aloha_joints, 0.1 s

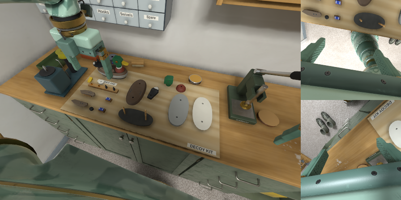R joints 113 75 -98 140 -116 113 -125, 294 -284 268, 0 1 -100, 44 90 1, 110. L joints 141 68 -124 128 144 -108 89, 340 303 312, 1 0 -100, 0 -100 0, 110. Torso joints 423. Base. Head 20 53. Camera 109 26 572, 57 21 -80, 35 -94 0
[2.467, 1.186, -2.162, 2.230, 2.513, -1.883, 1.555, 1.00, 1.977, 1.309, -1.716, 2.451, -2.016, 1.967, -2.187, 1.00, 0.423, 0.000, 0.000, 0.000, 0.356, 0.923]

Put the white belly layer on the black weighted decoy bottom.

[2.465, 1.185, -2.163, 2.228, 2.512, -1.883, 1.553, 1.00, 1.958, 1.414, -1.754, 2.446, -2.087, 1.984, -2.254, 1.00, 0.423, 0.000, 0.000, 0.000, 0.356, 0.923]
